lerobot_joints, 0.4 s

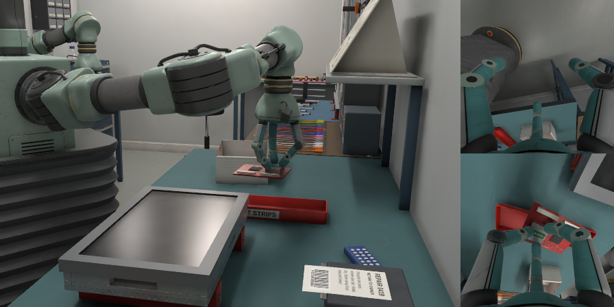R joints 124 75 -112 101 -123 123 46, 409 -475 140, 0 -1 -100, -45 89 0, 26, tips 0 -15 144, 21 9 145, -23 11 145. L joints 112 72 -84 120 -124 141 53, 353 368 191, 0 0 -100, 56 83 0, 112, tips 0 64 147, 55 -32 146, -55 -31 147. Torso joints 266. Base. Camera -297 -1189 404, 61 75 -24, 78 -63 1
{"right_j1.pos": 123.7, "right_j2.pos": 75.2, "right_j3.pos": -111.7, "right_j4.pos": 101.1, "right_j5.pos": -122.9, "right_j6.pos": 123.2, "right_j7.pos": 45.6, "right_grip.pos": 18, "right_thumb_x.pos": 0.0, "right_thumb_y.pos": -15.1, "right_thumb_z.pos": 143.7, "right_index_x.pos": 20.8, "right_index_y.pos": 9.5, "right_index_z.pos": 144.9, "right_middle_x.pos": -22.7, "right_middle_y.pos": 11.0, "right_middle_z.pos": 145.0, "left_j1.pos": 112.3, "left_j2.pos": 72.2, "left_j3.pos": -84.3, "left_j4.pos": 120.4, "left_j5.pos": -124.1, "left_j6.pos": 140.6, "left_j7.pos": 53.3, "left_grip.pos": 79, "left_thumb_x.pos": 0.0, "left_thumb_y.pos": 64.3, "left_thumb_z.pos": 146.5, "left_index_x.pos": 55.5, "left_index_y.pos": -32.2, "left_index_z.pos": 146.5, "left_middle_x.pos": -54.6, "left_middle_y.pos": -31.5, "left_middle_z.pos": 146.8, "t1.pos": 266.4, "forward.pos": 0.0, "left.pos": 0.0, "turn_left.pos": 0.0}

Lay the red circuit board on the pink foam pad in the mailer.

{"right_j1.pos": 114.1, "right_j2.pos": 65.4, "right_j3.pos": -100.4, "right_j4.pos": 114.2, "right_j5.pos": -116.5, "right_j6.pos": 118.7, "right_j7.pos": 94.0, "right_grip.pos": 8, "right_thumb_x.pos": 0.0, "right_thumb_y.pos": -12.8, "right_thumb_z.pos": 142.6, "right_index_x.pos": 12.0, "right_index_y.pos": 6.9, "right_index_z.pos": 141.5, "right_middle_x.pos": -13.7, "right_middle_y.pos": 8.1, "right_middle_z.pos": 141.8, "left_j1.pos": 112.3, "left_j2.pos": 72.3, "left_j3.pos": -84.3, "left_j4.pos": 120.4, "left_j5.pos": -124.1, "left_j6.pos": 140.6, "left_j7.pos": 53.2, "left_grip.pos": 79, "left_thumb_x.pos": 0.0, "left_thumb_y.pos": 64.6, "left_thumb_z.pos": 146.6, "left_index_x.pos": 55.8, "left_index_y.pos": -32.4, "left_index_z.pos": 146.4, "left_middle_x.pos": -55.0, "left_middle_y.pos": -31.6, "left_middle_z.pos": 146.7, "t1.pos": 266.1, "forward.pos": 0.1, "left.pos": 0.0, "turn_left.pos": 0.0}
